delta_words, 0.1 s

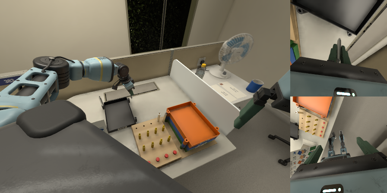R 251 203 100, 0 100 0, 84 0 -54, 110. L -98 532 587, 19 97 12, -53 -1 85, 13. Base. Head 32 44. Camera 658, 0 70 72, 100 0 0

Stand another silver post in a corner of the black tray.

R right 0 L left 25 down 9 away 23 tipaway 1 ccw 1 tipright 1 close 13 B500500500
